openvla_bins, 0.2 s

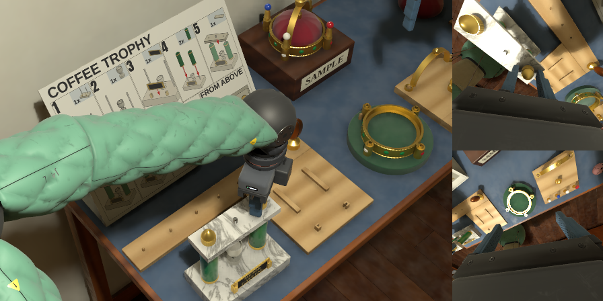R 383 -250 1280, 0 63 78, 90 -34 28, 110. L 58 83 1192, -1 62 78, 33 -74 59, 36. Camera 1935, 0 -63 -78

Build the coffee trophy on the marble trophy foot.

128 128 128 128 128 128 255 128 128 128 128 124 123 84
